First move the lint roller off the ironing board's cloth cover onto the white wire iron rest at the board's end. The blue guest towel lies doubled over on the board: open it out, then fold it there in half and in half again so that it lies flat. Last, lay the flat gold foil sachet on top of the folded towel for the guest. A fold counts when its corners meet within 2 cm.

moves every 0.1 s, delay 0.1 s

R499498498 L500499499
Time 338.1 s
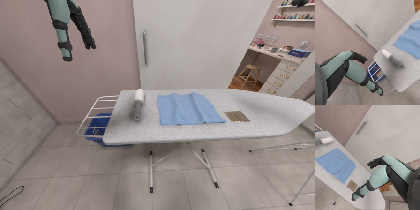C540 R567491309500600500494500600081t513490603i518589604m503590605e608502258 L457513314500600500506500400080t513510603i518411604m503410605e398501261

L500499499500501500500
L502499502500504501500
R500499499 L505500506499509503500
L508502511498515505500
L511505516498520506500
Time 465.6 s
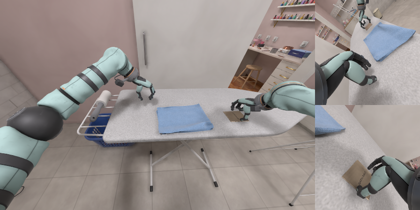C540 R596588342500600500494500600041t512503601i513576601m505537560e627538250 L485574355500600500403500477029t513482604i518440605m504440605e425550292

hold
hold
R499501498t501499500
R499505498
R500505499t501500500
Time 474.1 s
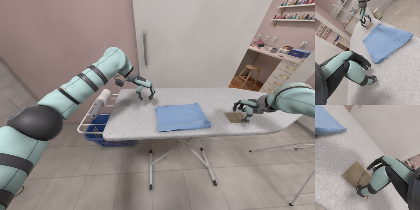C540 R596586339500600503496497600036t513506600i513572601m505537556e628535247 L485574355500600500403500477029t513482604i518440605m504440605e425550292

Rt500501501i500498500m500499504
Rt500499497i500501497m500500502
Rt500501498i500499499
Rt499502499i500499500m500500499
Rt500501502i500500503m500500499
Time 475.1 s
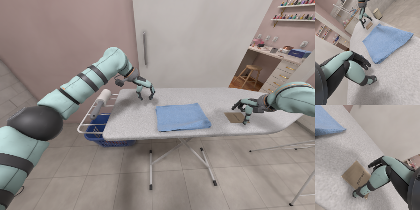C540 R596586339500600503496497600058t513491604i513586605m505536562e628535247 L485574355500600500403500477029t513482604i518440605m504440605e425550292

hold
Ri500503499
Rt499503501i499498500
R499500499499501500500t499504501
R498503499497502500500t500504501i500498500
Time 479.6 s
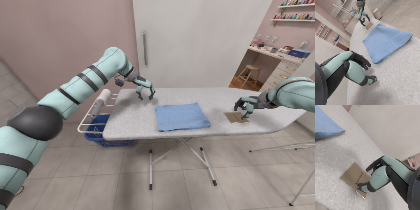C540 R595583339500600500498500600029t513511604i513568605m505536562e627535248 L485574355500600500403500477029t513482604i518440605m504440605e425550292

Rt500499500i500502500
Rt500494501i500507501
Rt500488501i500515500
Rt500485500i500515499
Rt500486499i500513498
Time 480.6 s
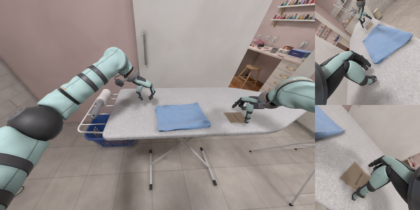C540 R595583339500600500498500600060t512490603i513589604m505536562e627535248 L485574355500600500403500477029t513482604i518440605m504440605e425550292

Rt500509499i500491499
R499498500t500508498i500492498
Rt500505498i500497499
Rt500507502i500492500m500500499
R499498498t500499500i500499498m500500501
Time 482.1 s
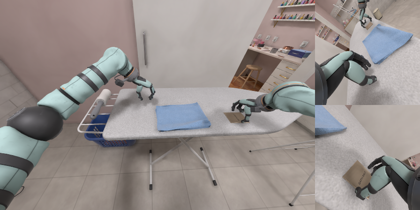C540 R595587339500600500498500600044t513501601i513578601m505537562e627537249 L485574355500600500403500477029t513482604i518440605m504440605e425550292

R499499499
R499501500t499500500
R499502500t500499500
R499502500t500499500
R499502500t501500500
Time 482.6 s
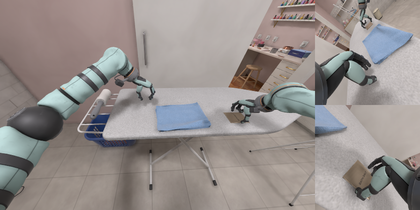C540 R595588340500600500498500600045t513500600i513578601m505537562e627537249 L485574355500600500403500477029t513482604i518440605m504440605e425550292

R499501499t500501500
R499500497t500501500
R499499495
R499498491t500499500
R500498487
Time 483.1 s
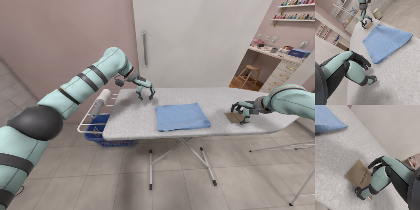C540 R595589338500600500498500600044t513501600i513578601m505537562e628536248 L485574355500600500403500477029t513482604i518440605m504440605e425550292

R500498485
R500498484
R499498484
R499498485
R499498485
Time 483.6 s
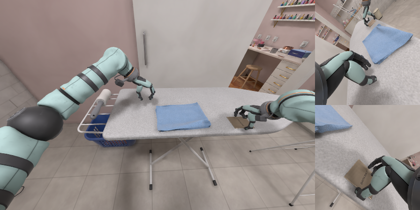C540 R595589331500600500498500600045t513500601i513578601m505537562e628532242 L485574355500600500403500477029t513482604i518440605m504440605e425550292

R500499486
R500499489
R499498493
hold
hold
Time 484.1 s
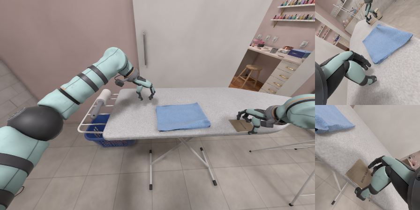C540 R595589326500600500498500600045t513500601i513579601m505537562e628527237 L485574355500600500403500477029t513482604i518440605m504440605e425550293

hold
R500500497503500500500
R500501496505500500500
R500501496506500500500
R500501496507500500500i499499501
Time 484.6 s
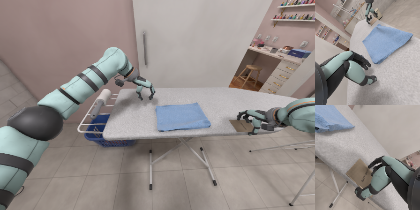C540 R595589326500600505498495600045t513500601i513579601m505537562e628526236 L485574355500600500403500477029t513482604i518440605m504440605e425550292

R499501497505500500500i499498501
R499500498t500502498i500496497
Rt500505494i501494494
R499500499t500505494i501500501
R499500499t499504499i500498501
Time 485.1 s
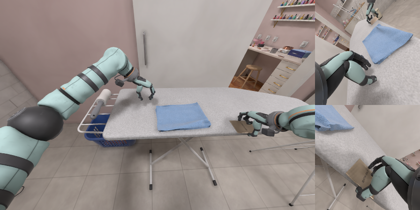C540 R595591325500599511498489599041t513504596i513578598m505537562e627524234 L485574355500600500403500477029t513482604i518440605m504440605e425550292

Rt500503503i500493501m500500498
Rt500505504i500491500m500500497
hold
Rt500507500i501491499m500500497
Rt500507499i501492499
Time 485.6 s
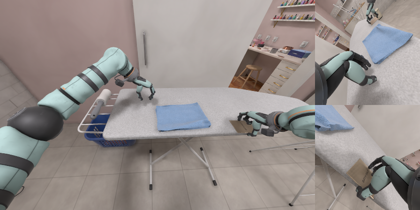C540 R595590325500599511498489599041t513504599i512577599m505537559e627524234 L486574355500600500403500477029t513482604i518440605m504440605e425550293

Rm500500497
hold
hold
R499497499i500490500m500500498
R499496499
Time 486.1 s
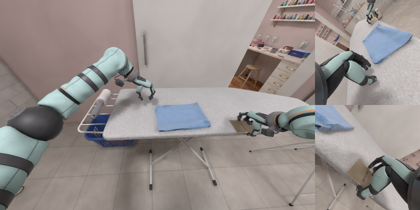C540 R595591325500599511498489599040t513505599i513578599m505537556e627524234 L485574355500600500403500477029t513482604i518440605m504440605e425550293

R499494499
R500493499t499505499i501490500m500500498
R500492500
R499491501
R499491503
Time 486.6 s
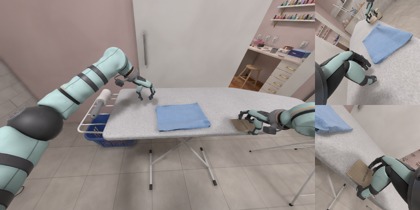C540 R595588326500599511498489599040t513505598i513578599m505537553e627524234 L485574355500600500403500477029t513482604i518440605m504440605e425550293

R499492504
hold
hold
hold
R496496501
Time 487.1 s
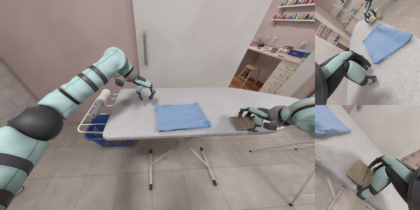C540 R595586327500599511498489599040t513505598i513578599m505537553e627524234 L485574355500600500403500477029t513482604i518440605m504440605e425550292

R493493504
R487489508500499500500
R481486511499499500500
R474485514499499500500
R467485515500499500500
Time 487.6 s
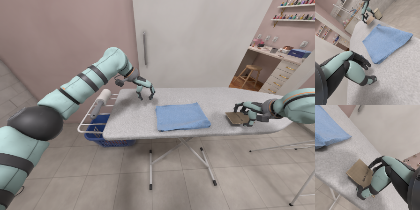C540 R589581332500600510497490599040t513505598i513578599m505537553e628528239 L485574355500600500403500477029t513482604i518440605m504440605e425550293

R461487513500498500500
R457491512
R454493511499498500500
R452495509
R452498507499499500500e476512541
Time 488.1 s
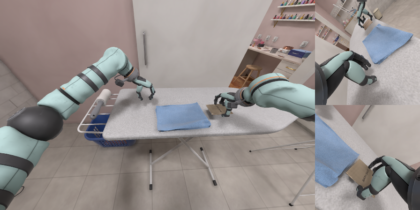C540 R563577339499600508494492600040t513505598i513578599m505537553e621543264 L485574355500600500403500477029t513482604i518440605m504440605e425550292

R452499504500498500500e475510537
R452501502500498500500
R452504500499499500500
R455506499499499500500t500505500m500501499
R460508499499499500500
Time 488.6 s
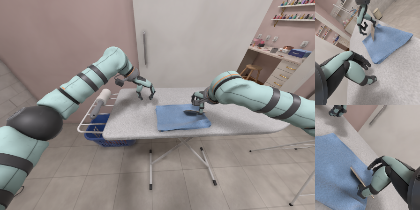C540 R540578341500600506492494599032t513509598i513569599m505537553e610547279 L486574355500600500403500477029t513482604i518440605m504440605e425550292

R468511499t500495498i499505497m500499509
R478513498500499500500t500498495i499502494m500499510
R487511498t500498497i500503498
R494510498t500502500i500499500m500501502
R498506499t500500498i500500498m500500501
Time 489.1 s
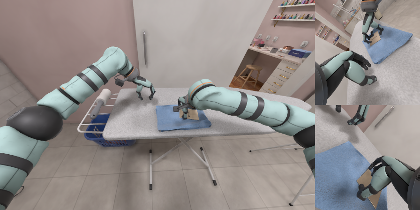C540 R527586341500600505491495599034t513508595i513571596m505537562e599552288 L486574354500600500403500477029t513482604i518440605m504440605e425550292

R499502499t500500499i500499499
Rt500503500i500497500m500500498
Rt500499499i500500499m499500500
Rt500499500i500501499m500500501
R500495499t500498500i500502500m500500501 L498497498
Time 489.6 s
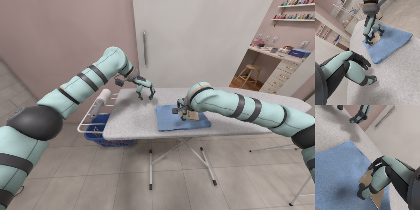C540 R527587341500600505490495599032t513509594i513569594m505536562e599552288 L486574354500600500403500477029t513482604i518440605m504440605e425550292

R500491499t500498501i500502501 L497494497500499500500
R500484499i500502501 L495490496500497500500
R501477498t500497502i500504503 L492486495500496500500t500502500i500497500m500497500
R507471497t500497503 L489483493500494500500
R515468497499499500500 L485480490500492500500t500502500
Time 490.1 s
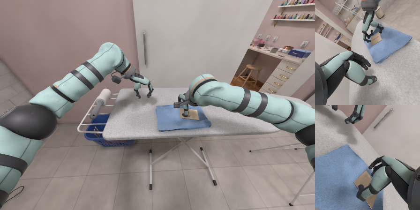C540 R528578340500600505490495599038t513505596i513575597m505537562e600547287 L482569353500600500404500470032t513483604i518438605m503438605e421548291

R524467496498498500500t500495506i500503507 L482478487500490500500t500507500i500494500m500493500
R532467495497498499500t500497504i500502503 L480477486500489500500t500503500i500498500m500498500
R538467494497498499500t500495505i500505506 L480477485500488500500t500507500i500494500m500494500
R541469494498497500500t500496503i500504503 L480478484500488500500t500502500i500499500m500499499
R543472494499497500500t501494503i500506503 L480480485500489500500t500507500i500494500m500494500
